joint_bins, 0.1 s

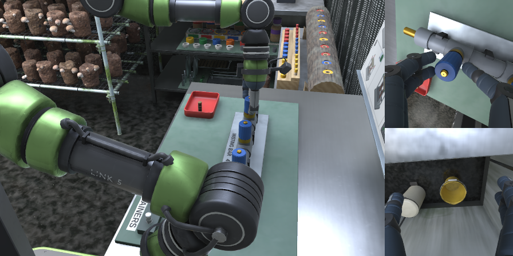R joints 5 44 32 -3 -116 -5, 624 -271 88, 0 0 -100, 100 0 0, 126, tips 0 -75 146, 12 74 147, -12 74 147. L joints 4 39 50 22 -86 95, 686 271 117, -6 31 -95, 17 -93 -31, 36, tips 0 27 145, 12 -26 147, -12 -26 146. Torso joints 829. Base. Camera 728 -549 617, -20 79 -58, 98 21 -4

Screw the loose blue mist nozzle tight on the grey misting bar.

128 128 128 128 128 128 255 128 128 128 128 128 128 128 128 128 128 128 128 123 137 153 47 128 128 128 128 128 128 128 128 128 128 128 128 128
